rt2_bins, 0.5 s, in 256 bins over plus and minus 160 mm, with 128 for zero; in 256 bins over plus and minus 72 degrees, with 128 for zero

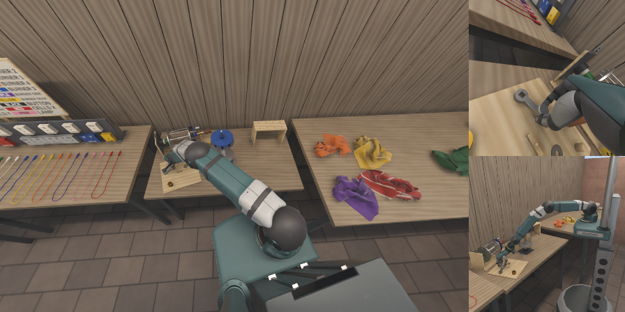R 647 409 35, -3 7 -100, 88 47 1, 10, tips 15 29 124, 15 63 125, 6 45 63. Camera 10 154 926, 56 -15 -82, -26 -96 0

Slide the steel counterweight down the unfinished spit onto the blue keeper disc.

0 128 127 140 130 130 125 255 128 128 128 128 128 128 128 128 128
